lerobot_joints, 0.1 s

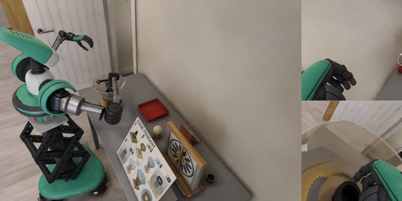R joints 75 56 -74 116 90 -58 -17, 432 -78 144, -1 1 -100, 30 95 1, 32, tips 15 14 124, 15 77 125, 6 45 62, -10 43 55, -22 42 51. L joints 30 44 13 106 99 -75 -36, 507 263 338, 37 -52 -77, -45 63 -63, 35, tips 15 -22 124, 21 -72 125, 4 -72 125, -12 -72 121, -28 -75 109. Torso joints 265. Base. Camera -212 -1158 1141, 53 53 -66, 72 -70 2
{"right_j1.pos": 74.7, "right_j2.pos": 55.7, "right_j3.pos": -73.8, "right_j4.pos": 115.7, "right_j5.pos": 89.6, "right_j6.pos": -57.7, "right_j7.pos": -17.3, "right_grip.pos": 34, "right_thumb_x.pos": 15.0, "right_thumb_y.pos": 14.0, "right_thumb_z.pos": 124.3, "right_index_x.pos": 15.1, "right_index_y.pos": 77.4, "right_index_z.pos": 125.2, "right_middle_x.pos": 6.3, "right_middle_y.pos": 44.9, "right_middle_z.pos": 62.5, "right_ring_x.pos": -10.1, "right_ring_y.pos": 43.5, "right_ring_z.pos": 55.4, "right_little_x.pos": -22.1, "right_little_y.pos": 42.3, "right_little_z.pos": 50.7, "left_j1.pos": 30.5, "left_j2.pos": 43.7, "left_j3.pos": 12.7, "left_j4.pos": 105.5, "left_j5.pos": 99.3, "left_j6.pos": -74.8, "left_j7.pos": -35.7, "left_grip.pos": 36, "left_thumb_x.pos": 15.2, "left_thumb_y.pos": -22.0, "left_thumb_z.pos": 124.0, "left_index_x.pos": 21.1, "left_index_y.pos": -72.2, "left_index_z.pos": 124.9, "left_middle_x.pos": 4.3, "left_middle_y.pos": -71.8, "left_middle_z.pos": 125.0, "left_ring_x.pos": -12.2, "left_ring_y.pos": -72.0, "left_ring_z.pos": 121.3, "left_little_x.pos": -27.7, "left_little_y.pos": -74.8, "left_little_z.pos": 109.2, "t1.pos": 264.6, "forward.pos": 0.0, "left.pos": 0.0, "turn_left.pos": 0.0}

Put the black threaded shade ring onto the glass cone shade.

{"right_j1.pos": 74.1, "right_j2.pos": 55.7, "right_j3.pos": -74.1, "right_j4.pos": 115.6, "right_j5.pos": 89.1, "right_j6.pos": -57.2, "right_j7.pos": -17.6, "right_grip.pos": 18, "right_thumb_x.pos": 16.2, "right_thumb_y.pos": 33.0, "right_thumb_z.pos": 121.4, "right_index_x.pos": 16.8, "right_index_y.pos": 60.3, "right_index_z.pos": 122.4, "right_middle_x.pos": 6.3, "right_middle_y.pos": 44.9, "right_middle_z.pos": 62.4, "right_ring_x.pos": -10.3, "right_ring_y.pos": 43.7, "right_ring_z.pos": 55.3, "right_little_x.pos": -21.8, "right_little_y.pos": 42.3, "right_little_z.pos": 50.7, "left_j1.pos": 30.4, "left_j2.pos": 43.7, "left_j3.pos": 12.7, "left_j4.pos": 105.5, "left_j5.pos": 99.3, "left_j6.pos": -74.8, "left_j7.pos": -35.7, "left_grip.pos": 36, "left_thumb_x.pos": 15.3, "left_thumb_y.pos": -21.4, "left_thumb_z.pos": 124.0, "left_index_x.pos": 21.1, "left_index_y.pos": -72.2, "left_index_z.pos": 124.9, "left_middle_x.pos": 4.3, "left_middle_y.pos": -71.7, "left_middle_z.pos": 125.0, "left_ring_x.pos": -12.1, "left_ring_y.pos": -71.9, "left_ring_z.pos": 121.2, "left_little_x.pos": -27.8, "left_little_y.pos": -74.9, "left_little_z.pos": 109.2, "t1.pos": 264.6, "forward.pos": 0.0, "left.pos": -0.2, "turn_left.pos": 0.0}
